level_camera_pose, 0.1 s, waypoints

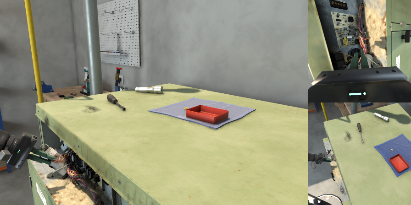R -389 413 782, 74 58 34, -48 81 -32, 8. Camera 1437, 0 25 97, 100 1 0
R403603446574558534452581468008

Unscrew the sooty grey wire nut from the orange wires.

R403603445573558537466577446000
